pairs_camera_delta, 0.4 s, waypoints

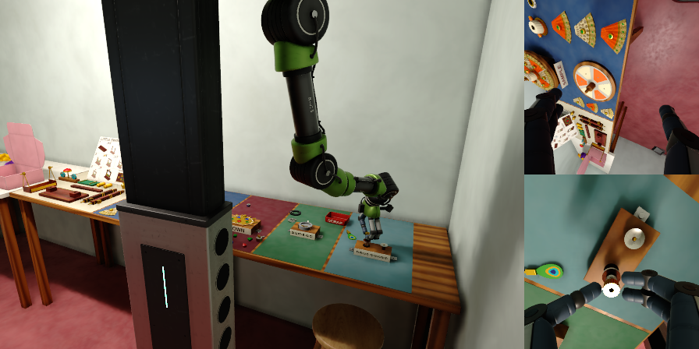R 401 235 1207, -1 96 28, 17 28 -95, 23, tips 0 -21 130, 12 20 131, -12 20 131. L -453 24 1291, -20 72 67, -41 56 -72, 126, tips 0 75 145, 12 -74 147, -12 -74 147. Base. Camera 1441, 0 -96 -29

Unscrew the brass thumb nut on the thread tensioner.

R: position x=+0 y=+0 z=+0 rotation rx=-0.2 ry=+44.1 rz=+12.6 grip=-11 thumb thumb_x=+0 thumb_y=+5 thumb_z=+0 index index_x=+0 index_y=-7 index_z=+0 middle middle_x=+0 middle_y=-7 middle_z=+0 | L: position x=+0 y=+0 z=+0 | base forward=+0 left=+0 turn_left=+0.0
